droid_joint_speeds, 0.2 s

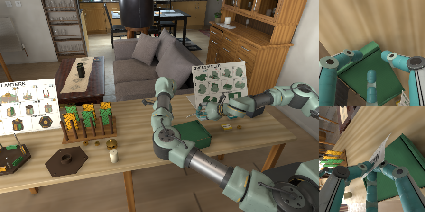R joints 104 -5 -98 88 -153 80 60, 600 195 998, 75 31 -59, -55 -23 -81, 0, tips 0 -9 146, 6 3 146, -5 3 146. L joints 97 46 -81 68 -134 112 -11, 635 391 961, 24 2 -97, 97 8 24, 38, tips 0 27 147, 24 -13 146, -23 -14 147. Torso joints 263. Base. Camera -149 623 1605, 80 -23 -56, -27 -96 1

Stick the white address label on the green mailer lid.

[0.07, -0.33, -0.10, -0.35, 0.10, -0.03, 0.12, 1.00, 0.000, 0.000, 0.000, 0.000, 0.000, 0.000, 0.000, 0.000, 0.000, 0.00, -0.01, 0.00, 0.00, 0.00, 0.00, 0.00, 0.73, 0.000, 0.000, 0.000, 0.000, 0.000, 0.000, 0.000, 0.000, 0.000, 0.000, 0.000, 0.000, 0.00]
